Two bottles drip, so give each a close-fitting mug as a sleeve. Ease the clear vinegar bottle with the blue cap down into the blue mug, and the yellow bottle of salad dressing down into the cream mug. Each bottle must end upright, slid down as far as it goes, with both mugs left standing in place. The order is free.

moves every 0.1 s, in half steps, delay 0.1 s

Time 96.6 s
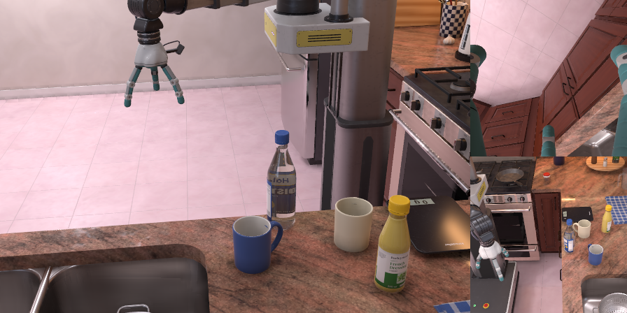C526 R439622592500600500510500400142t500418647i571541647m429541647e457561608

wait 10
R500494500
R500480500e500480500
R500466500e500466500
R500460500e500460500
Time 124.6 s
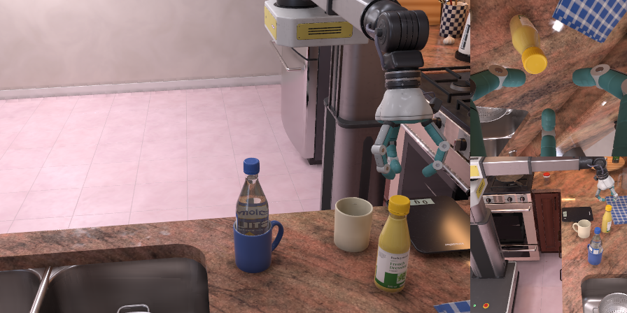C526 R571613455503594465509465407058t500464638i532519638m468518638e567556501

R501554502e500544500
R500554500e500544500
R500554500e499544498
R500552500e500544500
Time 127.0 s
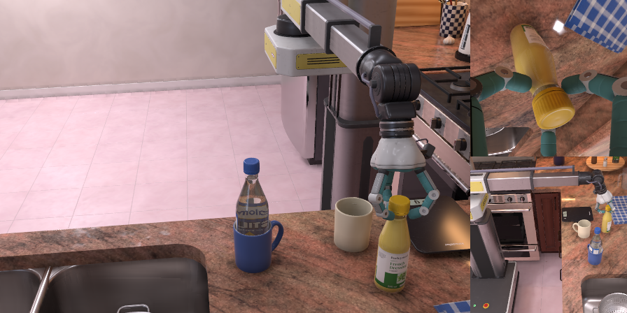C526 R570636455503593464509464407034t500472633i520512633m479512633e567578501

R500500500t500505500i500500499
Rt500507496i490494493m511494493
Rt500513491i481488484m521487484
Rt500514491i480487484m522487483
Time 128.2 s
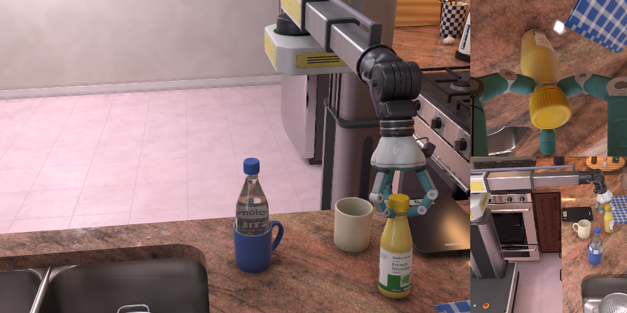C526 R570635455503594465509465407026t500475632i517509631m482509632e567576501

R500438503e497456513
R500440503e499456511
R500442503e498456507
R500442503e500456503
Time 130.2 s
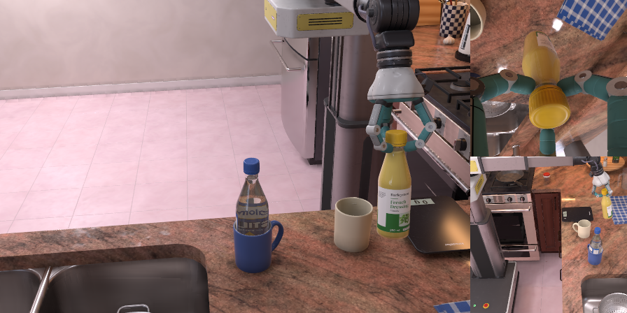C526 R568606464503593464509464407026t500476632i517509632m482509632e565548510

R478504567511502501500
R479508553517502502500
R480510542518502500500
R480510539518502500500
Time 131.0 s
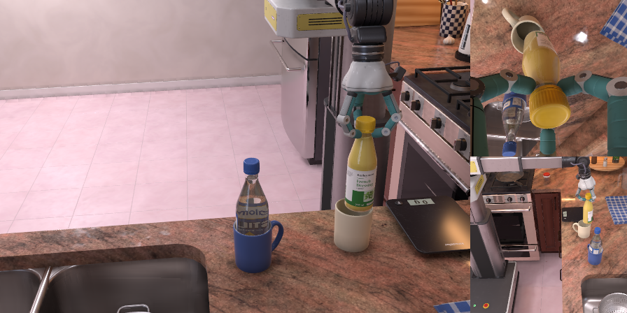C526 R559609487501599483506483402026t500476632i517509632m482509632e558548522

R496500514
R499500506501500502500
hold
R500498500
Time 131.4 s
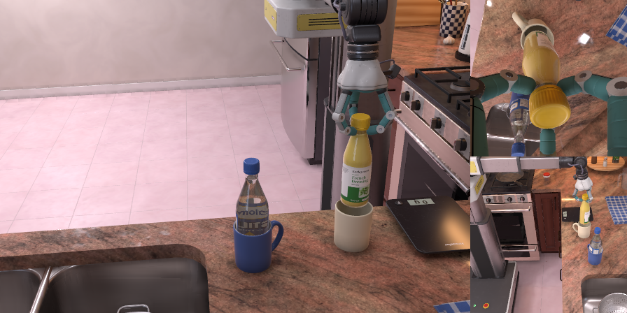C526 R558609490501599484506484401026t500476632i517509632m482509632e557548525

hold
hold
hold
R500498500
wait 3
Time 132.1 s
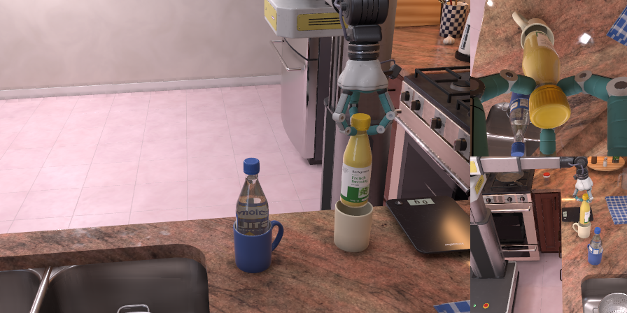C526 R558609490501599484506484401026t500476632i517509632m482509632e557548524

R498502501t500519485i474488479m528490479
R498514501e497516500
R500530500e497532500
R501544502e499540498
R501554502e500544497
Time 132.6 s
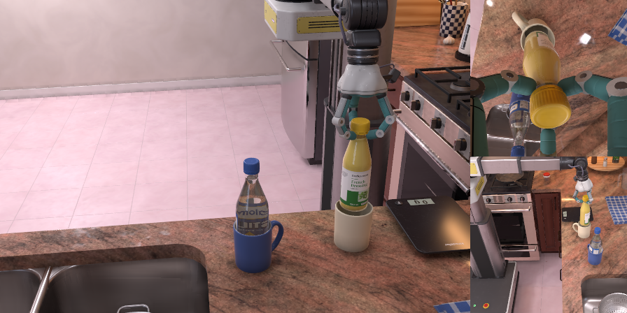C526 R558612490501599484506484401026t500477632i517510632m482509632e557551524

R500556503e499544496
R500554500e499544498
R500552500t500517487m528490478e499544498
R500552500e498544501
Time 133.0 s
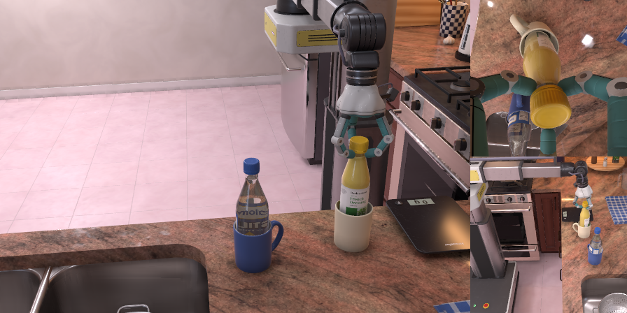C526 R558622490501599485506485401026t500477631i517510632m482510632e557561524

R500552503e498544501
R500548503e498544501
R500536503e498540504
R500518500e498522501
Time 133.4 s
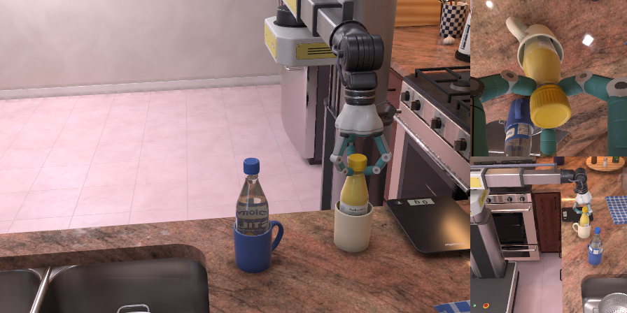C526 R558632490501599485506485401026t500477631i517510632m482510632e557571524

R500502500t500517490i475485478m525485478e499506498
Re499500498
hold
hold
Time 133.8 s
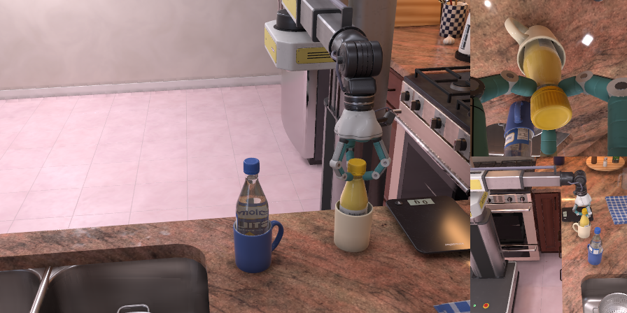C526 R558634490501599484506484401026t500477630i517510632m482510632e557574524

R500504497t500510494i484491489m516491489
Rt500501500i498499500m502499500
Rt500499500i500500501m500500501
Ri500500501
Rt500499500i500501500m500501500
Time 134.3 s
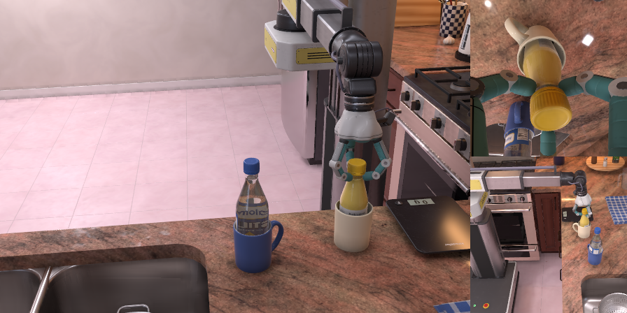C526 R558635490501599484506484401027t500476630i518511632m481510632e557574524

Rt500499500i501501500
Rt500495500i504502499m497502499
Rt500491501i509505499m492505499
Rt500489505i511506502m489507502
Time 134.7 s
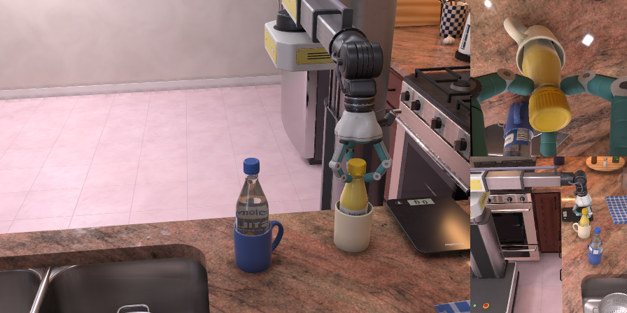C526 R558635490501599484506484401033t500473630i520512632m480512632e557574524

Rt500493506i509505504m491505504
Rt500498504
Rt500501501i502501502
hold
hold
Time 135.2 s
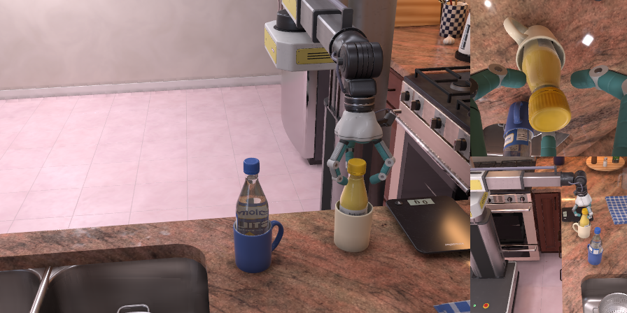C526 R558635490501599484506484401054t500465636i530518636m470517636e557574524

hold
hold
Rt500499501
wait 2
R500496500
R500484500e497484500
R500468500e498468501
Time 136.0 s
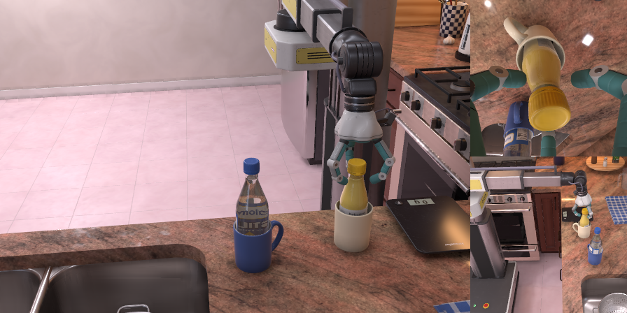C526 R558634490501599484506484401054t500465636i530518636m469517636e557574524

R498452501e497460503
R498444501e498456504
R500442500e498456504
R501444502e500456503
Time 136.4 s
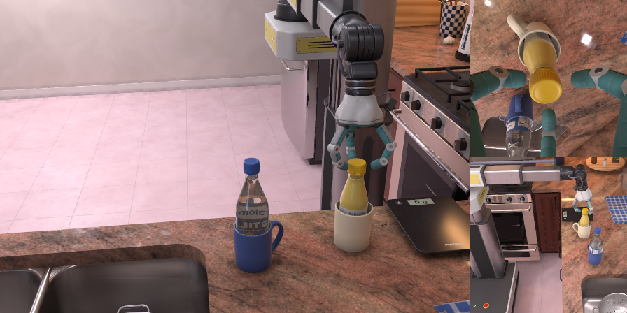C526 R558626490501599484506483402054t500465636i530518636m469517636e557566524

R501452502e499456498
R500468500e499468496
hold
hold
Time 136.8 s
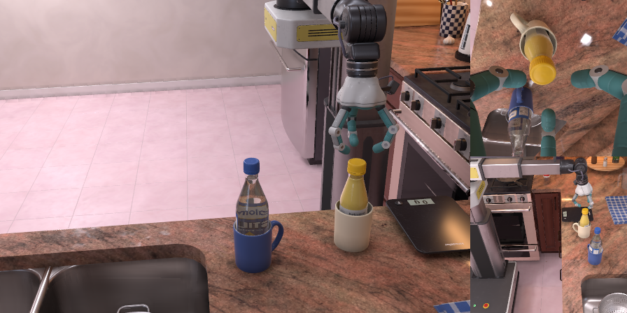C526 R558617490501599484506484401054t500465636i530518636m469517636e557556524

hold
hold
R499500506
R499500521496500498500t500497504i503502504m497502504
R497498544492500499500t500494507i506503508m494504508
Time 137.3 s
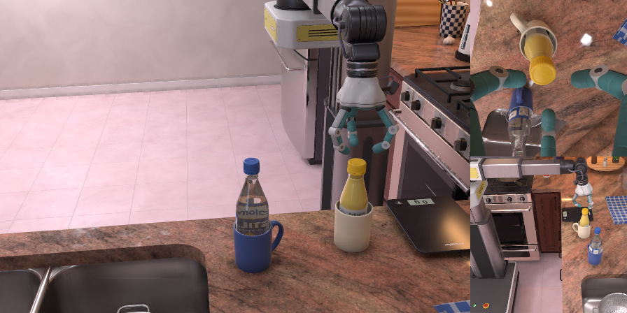C526 R558617490501599484506484401054t500465636i530518636m469517636e557557524

R496492571484500500500t500491509i508505510m492505510
R496488586479500499500t500491506i508504507m493504507
R495486592479500499500
R495488589482500500500t500497501m498501501
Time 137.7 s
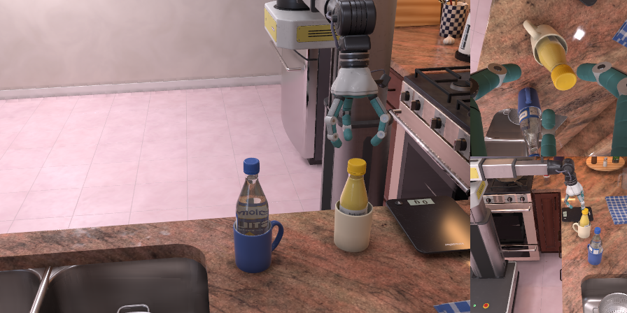C526 R557616504502596473506473404073t500456645i539523646m461523646e556557544

R497492572489500499500
R498496551494500499500
R499498524
hold
